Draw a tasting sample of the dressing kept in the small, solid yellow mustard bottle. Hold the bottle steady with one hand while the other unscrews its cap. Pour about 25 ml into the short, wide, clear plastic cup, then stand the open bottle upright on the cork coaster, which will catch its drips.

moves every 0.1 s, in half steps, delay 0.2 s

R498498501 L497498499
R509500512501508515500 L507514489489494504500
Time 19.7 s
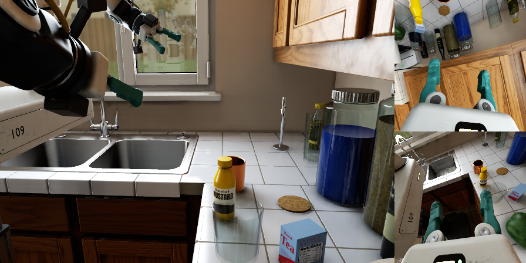C516 R470518349517544588598501481072e418433326 L483496477581553473553457573072e407428433

R524502530500522536500 L522538473474484510500
R535504543501532555500 L536558459457474516500
R540504545502538563500 L540568453446468520500
R537504542503542565500 L539568454440464522500
R533502539502544563500 L535564455441462524500
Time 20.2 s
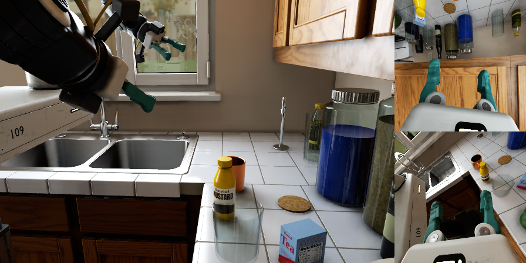C516 R476519356517548586588532464072e420433329 L489506470580553471543483588072e411428437

R528502535502544563500 L529558457441462524500
R528502535504546563500 L525558457439462525500
R529502532503548561500 L522556460439462525500
R531502531502550559500 L522554462439460526500
R528502530504550558500 L520552463441462526500
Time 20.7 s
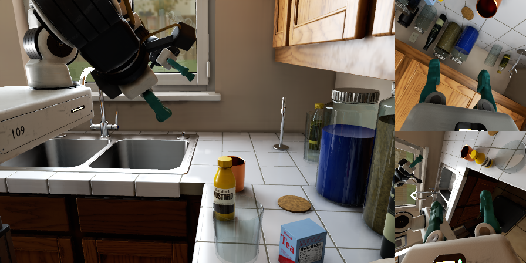C516 R485520366520557580540570440072e421432333 L498521460578554468511538592072e422430446

R526502529506550557500 L517550464441462526500
R526502529505552556500 L515550465441462526500
R524502530505552556482 L512548468442462528500
R524500530505554556500 L509548467442462528500
R525500527507554553500 L507548468442460528500e540530532
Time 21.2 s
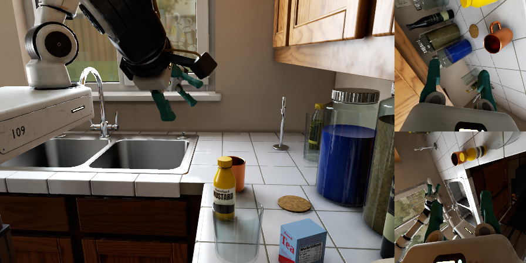C516 R492521373523565573475576440072e423432336 L503535451577555466473576559072e433435453

R525502527506556551500 L507550466444462527500e540532534
R525502527506556551500 L505548466445462529500e540536532
R526500529508558550500 L502550465445462529500
R526502529507560549500 L501550468445460529500
R526502529509560548500 L498552467445462529500
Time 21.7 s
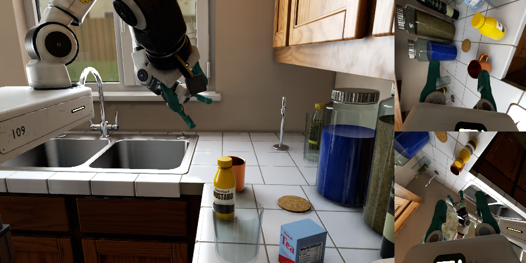C516 R499522381524572565422554469054e426433339 L505547443575556464442581504072e443443462

R526502531508562546500 L497552467445462529500
R526502531508562546500 L492554467443462531500
R527502533508564544500 L491556465443460531500
R529500532509564542500 L489560464445460531500
R529500534510566539500 L488564462447462530500e526580542
